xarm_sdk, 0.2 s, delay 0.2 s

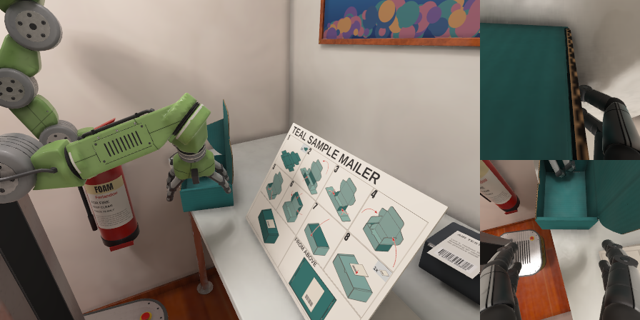R 415 -77 132, 5 49 -87, 99 -11 -1, 126, tips 18 -74 146, 18 74 147, -18 74 147, -18 -74 146. L 493 240 15, 58 -7 -81, 13 99 1, 5, tips 19 9 128, 18 -12 126, -18 -12 128, -18 9 129. Base. Camera 375 -710 490, 22 88 -42, 96 -27 -7
right.set_servo_cartesian([415.3, -76.5, 131.6, -179.6, -29.8, 83.6])
right.set_gripper_position(850)
right.move_thumb(18.1, -74.3, 146.4)
right.move_index(18.4, 74.0, 146.7)
right.move_middle(-18.4, 74.2, 146.8)
right.move_ring(-18.4, -74.4, 146.5)
left.set_servo_cartesian([492.5, 239.6, 15.2, 179.5, 36.0, 172.4])
left.set_gripper_position(36)
left.move_thumb(18.8, 9.5, 127.7)
left.move_index(18.4, -11.8, 126.2)
left.move_middle(-18.4, -12.0, 127.7)
left.move_ring(-18.4, 9.2, 128.6)
base.move(0.0, 0.0, 0.0)

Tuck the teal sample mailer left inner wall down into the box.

right.set_servo_cartesian([432.5, -81.3, 127.8, -179.6, -32.7, 82.8])
right.set_gripper_position(690)
right.move_thumb(18.1, -57.7, 146.1)
right.move_index(18.4, 57.8, 146.2)
right.move_middle(-18.4, 58.1, 146.3)
right.move_ring(-18.4, -57.2, 146.0)
left.set_servo_cartesian([492.2, 237.8, 7.5, 179.8, 36.9, 172.9])
left.set_gripper_position(0)
left.move_thumb(18.7, 2.9, 123.5)
left.move_index(18.4, -4.5, 121.5)
left.move_middle(-18.4, 2.0, 118.7)
left.move_ring(-18.4, -7.5, 118.2)
base.move(0.0, -0.1, 0.0)
